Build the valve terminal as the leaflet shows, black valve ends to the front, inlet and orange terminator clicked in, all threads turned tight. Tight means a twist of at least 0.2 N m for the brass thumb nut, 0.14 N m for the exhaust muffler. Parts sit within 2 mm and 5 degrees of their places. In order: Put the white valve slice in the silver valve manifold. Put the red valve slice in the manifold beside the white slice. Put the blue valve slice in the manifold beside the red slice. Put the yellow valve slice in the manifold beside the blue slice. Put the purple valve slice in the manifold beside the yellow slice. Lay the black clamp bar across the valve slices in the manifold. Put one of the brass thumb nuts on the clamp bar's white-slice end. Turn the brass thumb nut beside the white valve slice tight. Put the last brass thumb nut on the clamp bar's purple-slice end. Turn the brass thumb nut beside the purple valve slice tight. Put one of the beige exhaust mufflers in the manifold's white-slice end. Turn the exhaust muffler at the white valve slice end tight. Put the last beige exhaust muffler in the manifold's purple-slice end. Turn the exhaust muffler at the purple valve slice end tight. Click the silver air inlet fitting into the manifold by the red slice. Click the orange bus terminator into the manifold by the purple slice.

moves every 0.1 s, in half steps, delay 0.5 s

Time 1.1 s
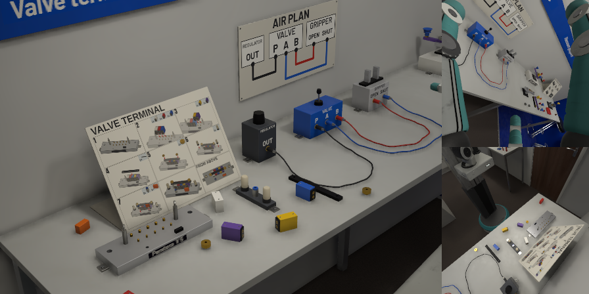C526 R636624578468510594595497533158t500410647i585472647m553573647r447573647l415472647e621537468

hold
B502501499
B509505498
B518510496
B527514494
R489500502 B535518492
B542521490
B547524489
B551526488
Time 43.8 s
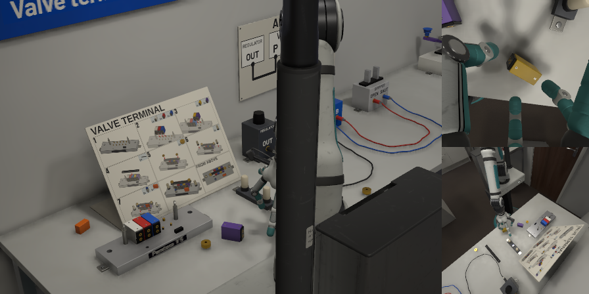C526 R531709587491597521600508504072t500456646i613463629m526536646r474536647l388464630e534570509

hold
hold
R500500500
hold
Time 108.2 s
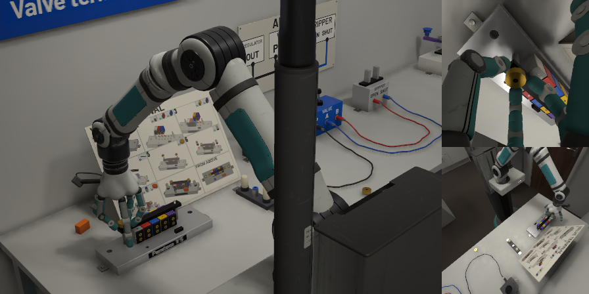C526 R430707571500600500577500564031t500477647i592470644m514519647r487519647l408470644e491584514

R502498499500398500500
R504498501500398500500l498499498
R504498501500400500500i502499498l498499498
R502498499500400500500
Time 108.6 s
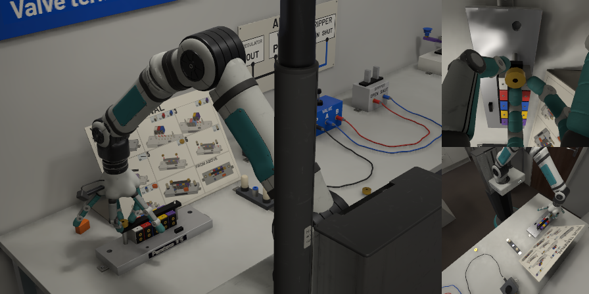C526 R430707571500600500511500599032t500477647i608465633m514520647r486520647l390464632e491584515

R502498499500400500500i503499497l496499496
R502498500500400500500i501500499l496499496
R502498500498400500500
R504498499498400500500i501500499l497499498
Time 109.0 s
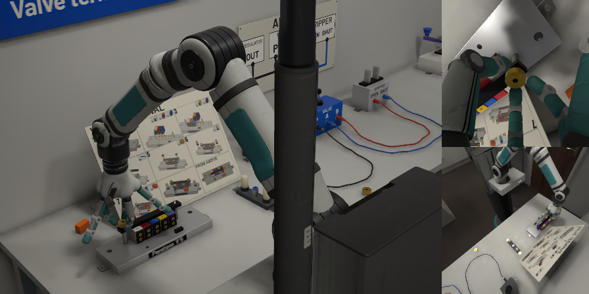C526 R430707571500600500431500573031t500477647i610464631m514519647r486520647l391464632e491584514

R504498499500398500500
R502498500500398500500l497499497
R502498500500400500500
R502498500500412502500t500503500m498498500r501498500
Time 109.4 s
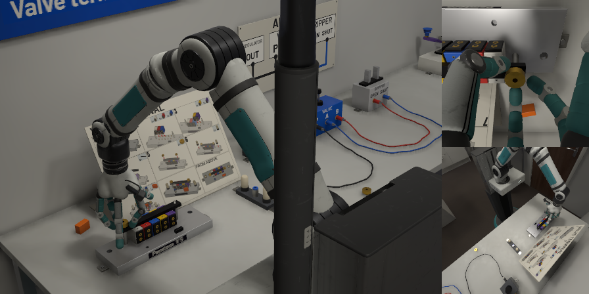C526 R430707571500600500401500514031t500477647i612464630m514519647r486520647l390465632e491584514

R502498499500450502500t500505500m497496500r503496500
Rt500505500m497496500
Rt500505500m497495500r503496500
Rt500500499m496495500r503496500
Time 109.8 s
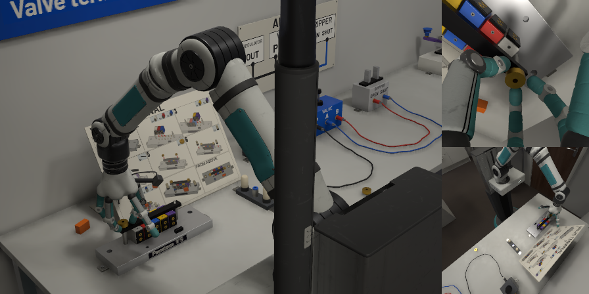C526 R430707571501600500419501441031t500477647i611464631m514519647r486520647l388464630e491584515

Rt500500499m499499499r503496500
Rt500505498m498497498r501498499
R504498501500512500500t500512495i499500500m495493495r504495496l503501503
R504498501500552500500t500520490i497501502m490487492r508489492l506502505
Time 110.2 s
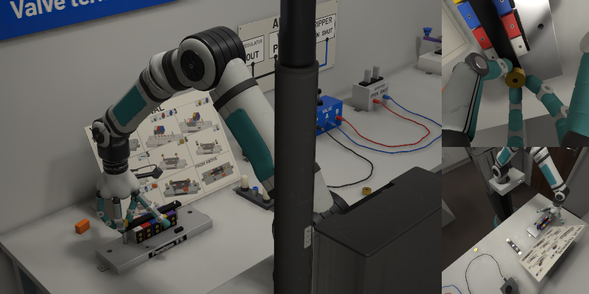C526 R430707571500600500441500419023t500480647i611464631m512516647r489516647l387463629e491584515

R502498500500586500500t500520489i495502504m489485490r509487491
R502498499500600500500t500520488i495502504m489484489r509485490l506502505
R502496499500602500500t500523486i497501503m488481487r511483488l506502505
R502496499500602500500t500525484i498500501m487479485r512482487l506502505
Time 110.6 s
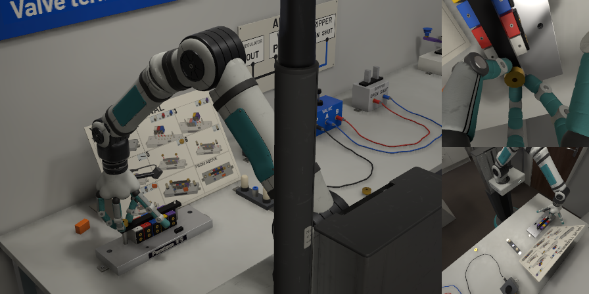C526 R430707571500600500440500420022t500480647i611464631m511515647r490515647l387463629e491584515

R502496499502602500500r512482486l506502504
R502496499502602500500i498500501l506502504
R502496499500600500500i496502503l505502503
R502496499500600500500i495502503l506502504
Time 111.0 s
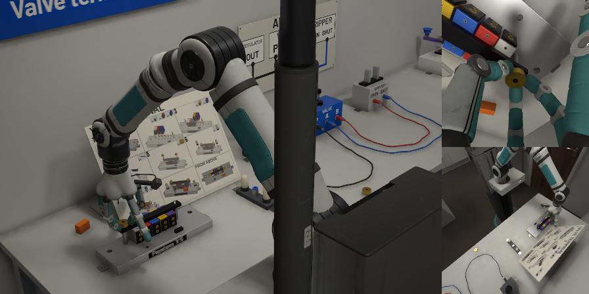C526 R430707571500600500402500480019t500483647i601467639m510515647r490514646l395466636e491584515

R502496499500602500500
R502496499500602500500
R502496499500602500500i498501501r512482487
R502496499500602500500
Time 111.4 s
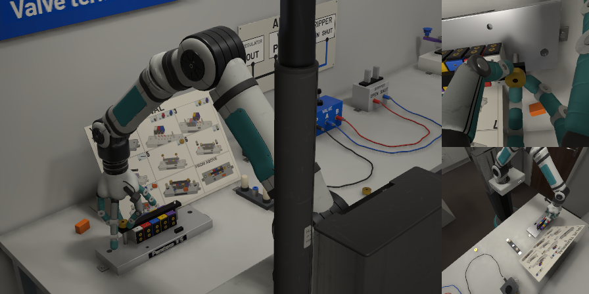C526 R430707571500600500416500554019t500483647i599468640m510515647r490514646l402468641e491584514

R502496499502602500500i497501501
R502496500502602500500
R502496500500602500500i497501501
R502496500500592500500i497501501r510481487
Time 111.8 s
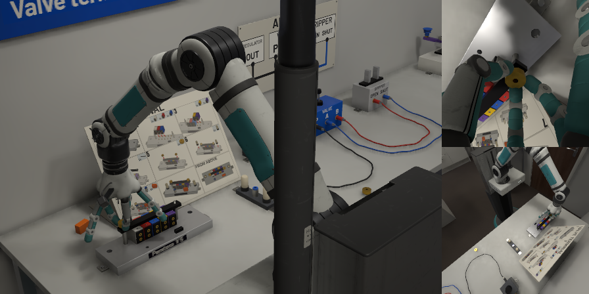C526 R430707571501600500468500595019t500483647i595469643m510515647r491514646l406470643e491584515

R502496500502574500500t500520488i497501501m488484488r506483490
R502496499502560500500m486486489r504482490
R504496499500556500500t500518489m486489490r502481491
R504496499500556500500t500520487m484488489r502479489
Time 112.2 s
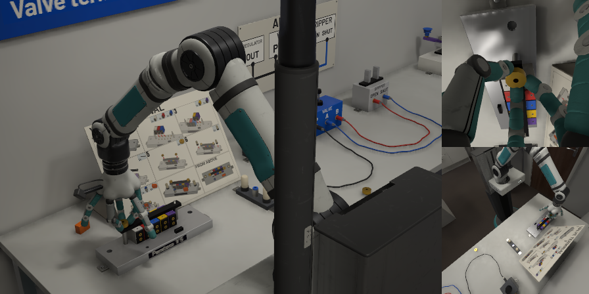C526 R430707571501600500544500590019t500483647i592470644m511514647r492515646l406470644e491584514

R502496499500554500500t501523485m482486487r503477487
R502496499500554500500t501524484i501500500m482486486r503476486
R505496497500556500500t501524484m481487486r502475486
R505496497502546500500t501524484r501474486
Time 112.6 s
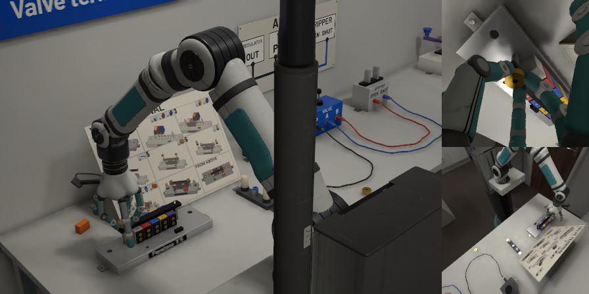C526 R430707571501600500587499550018t500483646i588471645m513511646r495517646l406470644e491584515

R503494497500524500500t501524485m480488487
R503494497500508500500t501524484m480489487r499473486
Rt502524484r499472486
Rt502524484m479490487
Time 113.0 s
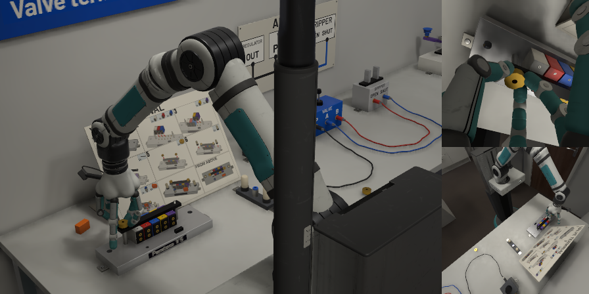C526 R430707571501600500599499516018t500483646i589471645m513510646r496518646l406470644e491584515

Rt501514492m489493493r503485492
Rt500501499m499499499r500498499
Rt500499500m500501500r499500500
Rm499501500r498500500
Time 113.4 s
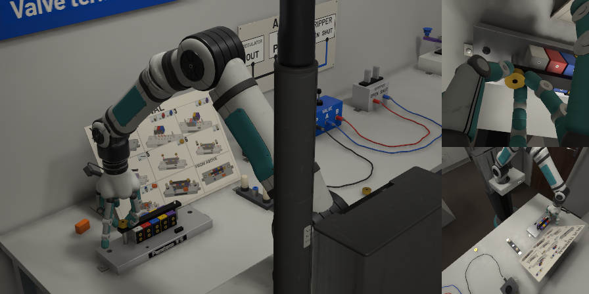C526 R430707571500600500600500500018t500483646i589471645m514509646r496518646l406470644e491584515

Rt500500499m499501500r498500500
Rt500500499m499501499
Rt500496499m501504499r497503499
Rt500495500i511496494m500507499r494502500l491497494
Ri513495492m499508500r493500501l489496493
R504496501i513495492m498505501l489496492
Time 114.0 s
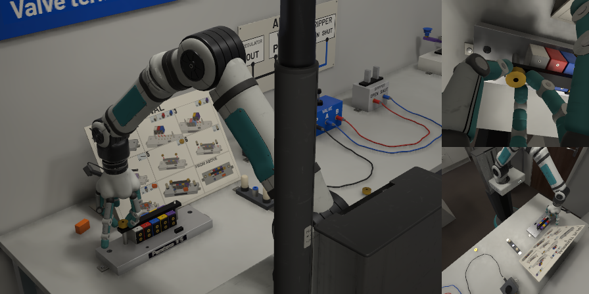C526 R430707571500600500600500500024t500481647i589471645m516511647r495520646l406470644e491584514

R504490501i512496491r497498501l491497493
R506480501i510497492r498499500l492498494
R514464503i508497493m499500500r499499500l493498494
R536456511501502502500t500497500i505498496m501503500r497502500l495498496
R575458523505506505500l497499497
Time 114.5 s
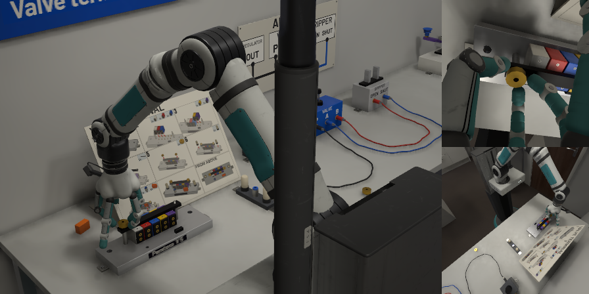C526 R430707571501600500600499500031t500476646i599468640m516518646r489521646l398467639e491584514

R603464535510510509500i502500499
R616472538514510510500
R620480539516512510500
R620486539516512510500
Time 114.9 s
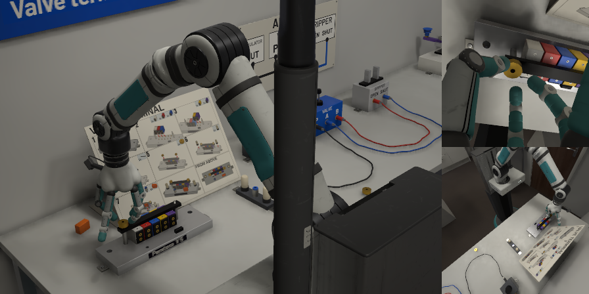C526 R432701572500600500600500500032t500476646i610464631m514519647r487519647l390464632e493582513

R620490539517512506500
R620492539517512504500
R620494539518512503500
R620496539515512500500
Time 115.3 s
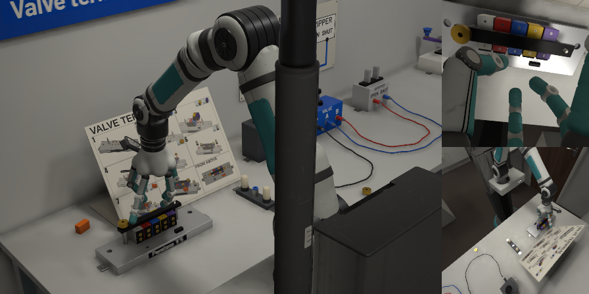C526 R457694580492599510599508492038t500473646i613463629m516522647r484522647l387463629e510572507

R620498541511512497500
R620500541509514496500
R620502541505514495500
R619504543500512494500
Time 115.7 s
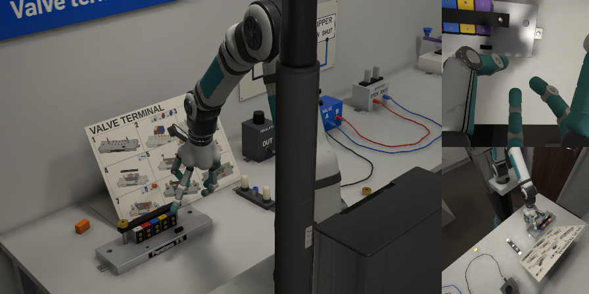C526 R480692589489597522598515485038t500473646i613464629m516522647r484522647l387463629e519568503

R619506543496512493500
R619508543494512492500
R619510543489512493500
R619512543487512495500
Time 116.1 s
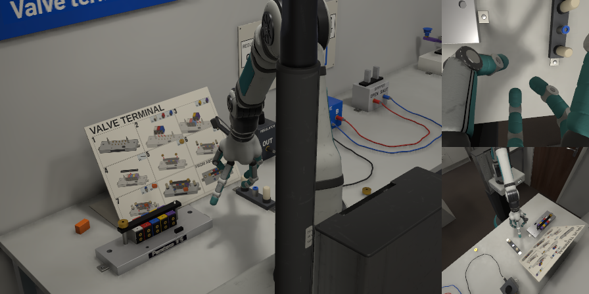C526 R506692598492595530596515477038t500473646i613464629m516522647r484522647l387463629e526567502

R619516543485512496500
R617520543482512497500
R617522543482512499500
R615526542483510502500
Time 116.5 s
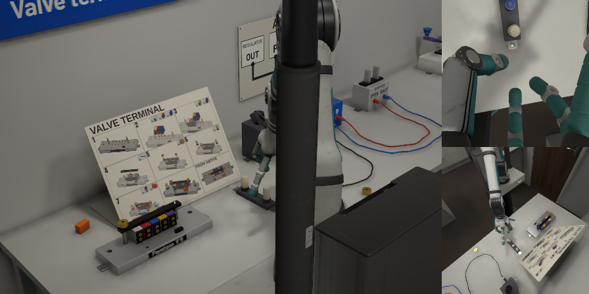C526 R532694607499596527594510468038t500473646i613464629m516522647r484522647l387463629e532570509

R614532540485510502500
R612540539487508503500
R603546535489506501500
R586550528494506500500
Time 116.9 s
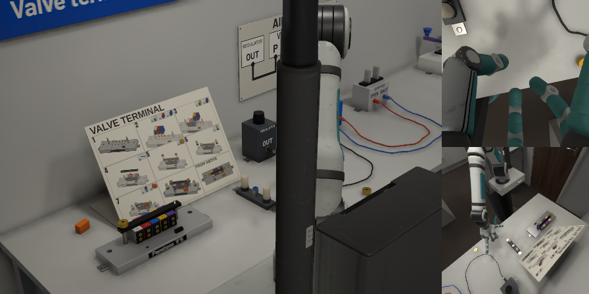C526 R558698617502599514591504459038t500473646i613464629m516522647r484522647l387463629e541577523

R563546520498504500500
R540534512
R523524506500500498500
R512518501
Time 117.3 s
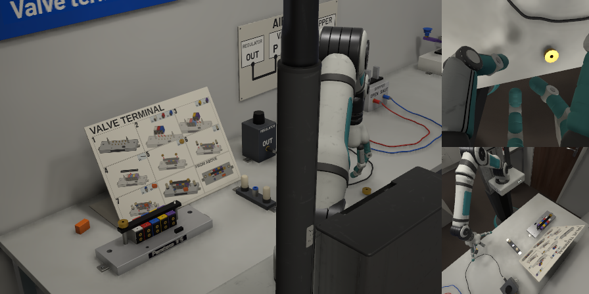C526 R583706626500600502588501453038t500473646i613464629m516522647r484522647l387463629e553592538

R506512500
hold
R500498498
hold
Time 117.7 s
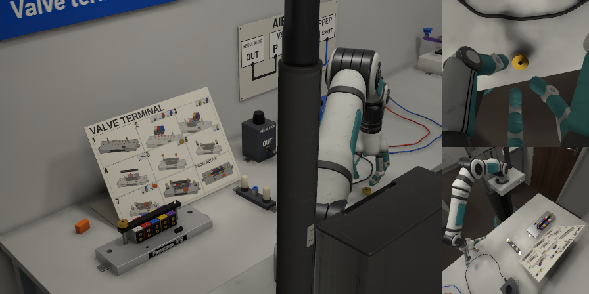C526 R596716630499600500587500450038t500473646i613464629m516522647r484522647l387463629e561606545

hold
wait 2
R497498495
hold
hold
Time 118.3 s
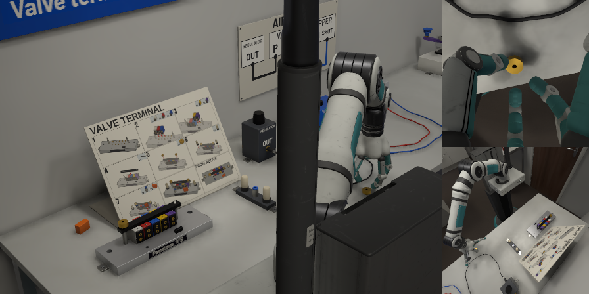C526 R597718630500600500587500451038t500473646i613464629m516522647r484522647l387463629e563608547

R499496498
hold
R499498498
R500504498
R500510500
R500520500
R498530500t500501500m499499500r501499500
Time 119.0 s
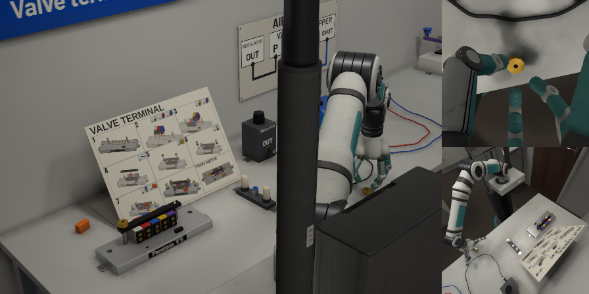C526 R597718630500600500587500451038t500473646i613464629m516522647r484522647l387463629e562608547

R499526498t500505500m497496500r503496500
R499516498502502500500
Rt500505500m497496500r503496500
R500502498t500505500m497495500r503496500
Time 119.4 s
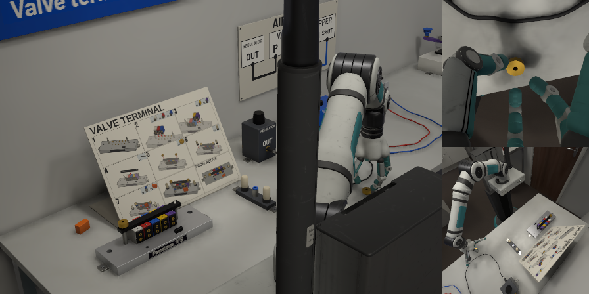C526 R597720630500600500587500451038t500473646i613464629m516522647r484522647l387463629e563609547

R500498498t500505500m497496500r503496500
Rt500505500m497495500r503495500
Rt500505500m498497500r504495500
Rt500503498m498497498r503497498l501500501
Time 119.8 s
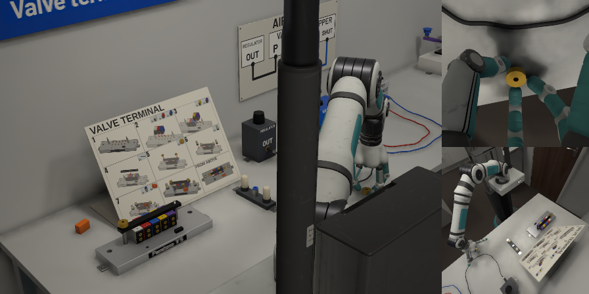C526 R596725630500600500586500450029t500478646i613464629m513518647r487518647l387463629e563612548

Rt500506496i497501503m496494496r504495496l505501504
Rt500510494i493502506m494492494r506492494l506502505
Ri492502506m494493495r505493495l506502505
Rt500509495i493502506l506502505
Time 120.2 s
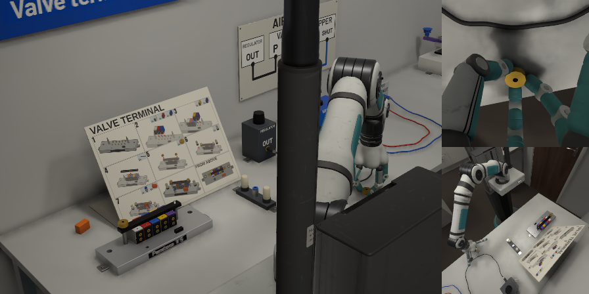C526 R597725631500600500586500450022t500482647i613464629m511515648r488515648l387463629e563612548

Ri494502505l506502505
Ri494502504l506502505
Rr506494496l506502504
Ri497501502l506502504
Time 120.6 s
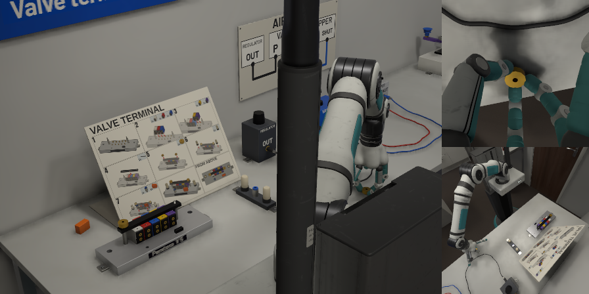C526 R597726631500600500586500450020t500482646i609465633m511514647r489514647l392465633e563612548

R499492498i494502503l505502503
R499484498i494502504l506502503
R497466495500498500500
R491446494500494500500i496502502l505502503
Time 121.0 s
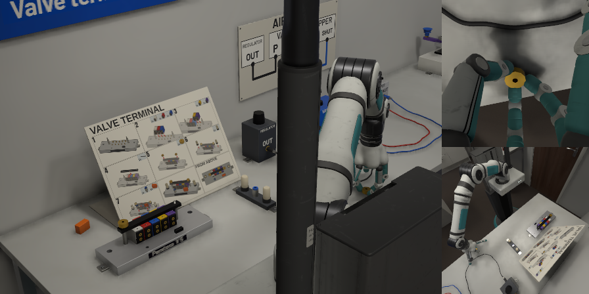C526 R597725631500600500586500450020t500482646i600467639m511514646r489514647l398467638e563612548

R470424490502478499500i498501501l505502502
R446414484505458497500
R425420479510438494500i498500501m494494496
R412436473515424491500
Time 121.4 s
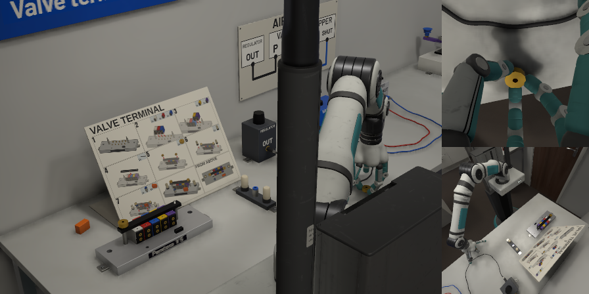C526 R596723631500600500587500450020t500483646i595469643m511514647r489514647l405469642e563611548

R404450471516416488500
R404460471516412486500
R404468473517410484500
R404474471515410481500
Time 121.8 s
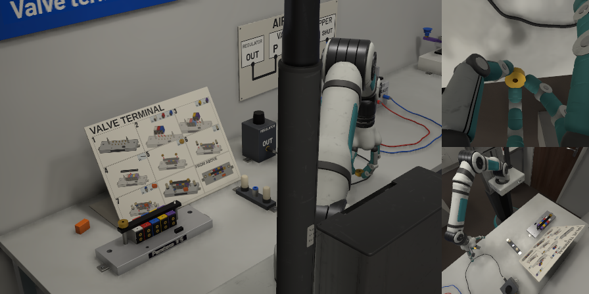C526 R588707628501600504596500471020t500483646i592470644m511514647r489514647l411471645e558599542

R404478471513412481500
R404482471511412480500
R404484473510412478500
R404486473508410477500
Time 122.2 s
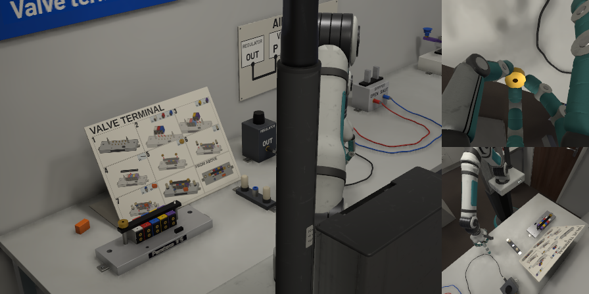C526 R567697623505598518593489535020t500483646i590470645m511514647r489514647l411471645e546583529

R404490473504410478500
R406492474500412477500
R406494474498412477500
R403494475496410476500
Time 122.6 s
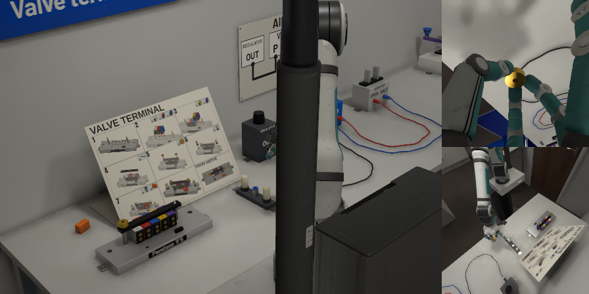C526 R543693617503595532541470586020t500483646i590470645m511514647r489514647l411471645e536573515

R403498475491410477500
R405500476489410479500
R407502476488410481500
R405502476486412482500
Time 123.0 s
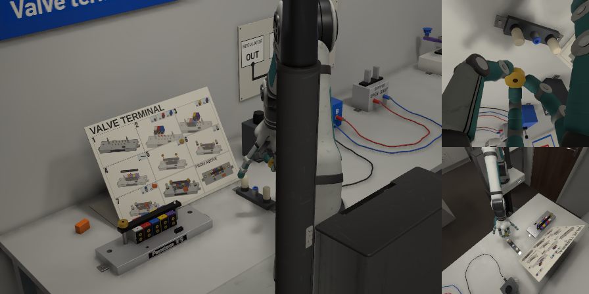C526 R524691612498594534480467592020t500483646i590470645m511514647r489514647l411471645e531570511

R405504476484412481500
R405506477486410484500
R405510477485410488500
R407514476485412488500
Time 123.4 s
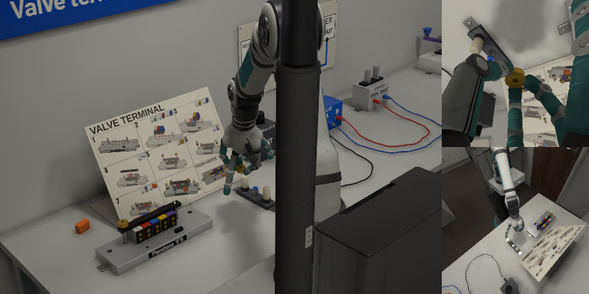C526 R503691607495597525421481559020t500483646i590470645m511514647r489514647l411471645e526571511

R413518478488422491500
R425520479491434496500
R448524485494456499500
R473528491498480500500
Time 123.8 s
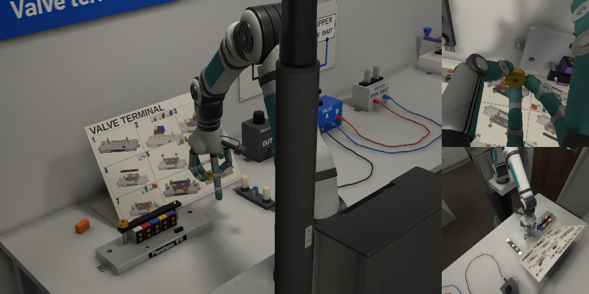C526 R481693601496599510400497496020t500483646i590470645m511514647r489514647l411471645e517574515

R491522496500494500500
R499514498
R502506500
R502500500500500502500
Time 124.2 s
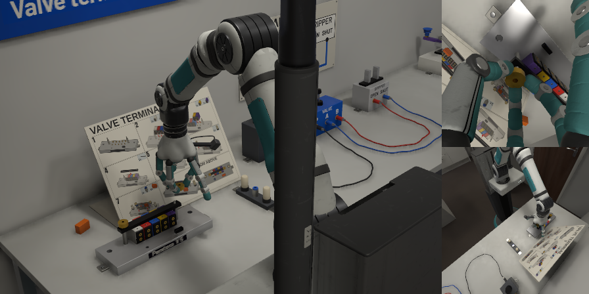C526 R463698597500600500417501444020t500483646i590470645m511514647r489514647l411471645e507580521

hold
R502498499
hold
hold
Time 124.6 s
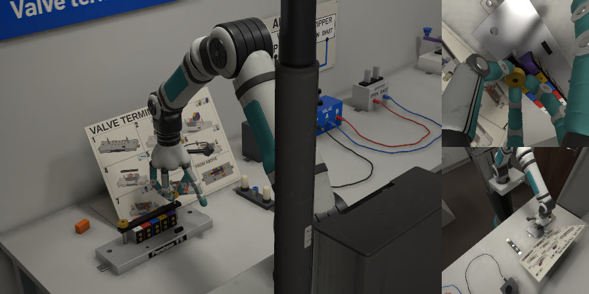C526 R461702596501600500420501440020t500483646i590470645m511514647r489514647l411471645e504583523

R504498501
hold
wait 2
R502500500
R503504503502500500500
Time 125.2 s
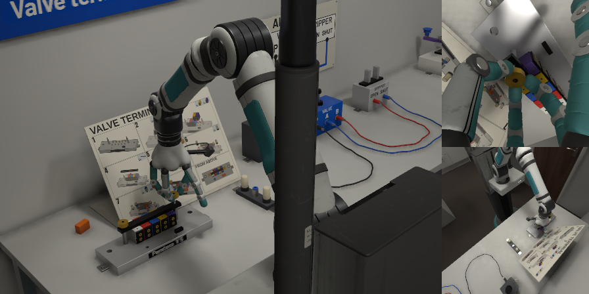C526 R461702596500600500420500440020t500483646i590470645m511514647r489514647l411471645e504583523

R503508503
R502510500
R502510499
R502508499
R502506499
hold
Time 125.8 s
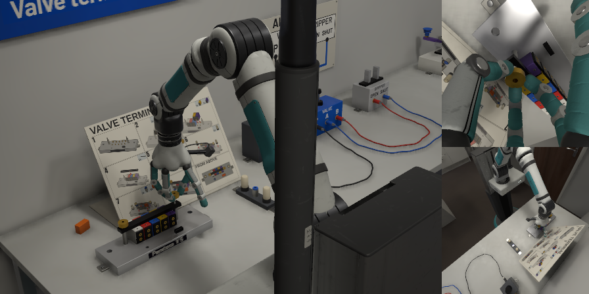C526 R461703597500600500420500440020t500483646i590470645m511514647r489514647l411471645e504583524

R502498499
hold
hold
hold
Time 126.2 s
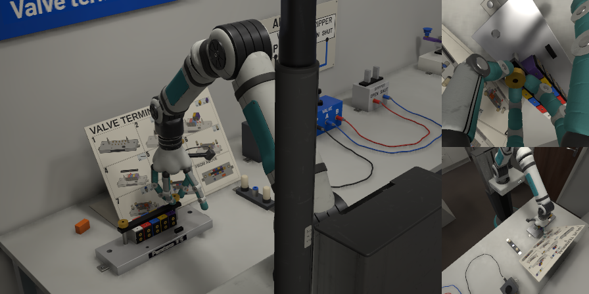C526 R461705597500600500420500440019t500483646i590470645m511514647r489514647l411471645e504584525

hold
hold
R500494500
R500490500
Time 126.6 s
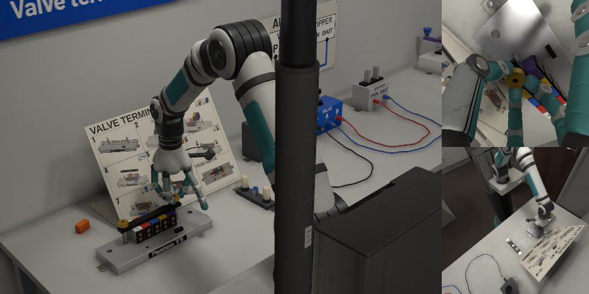C526 R461705597500600500420500440019t500483646i590470645m511514647r489514647l411471645e504584525

R502486499
R502486499
hold
hold
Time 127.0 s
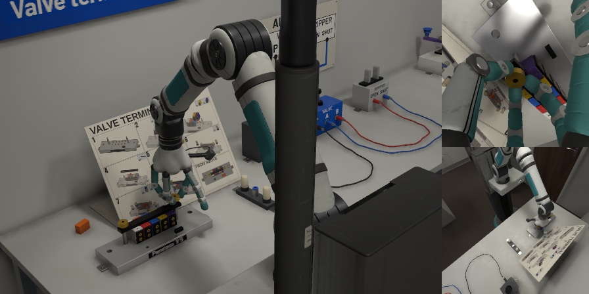C526 R461705597500600500420500440020t500483646i590470645m511514647r489514647l411471645e504584524

hold
R502500499
R500504498500500502500
R500508498
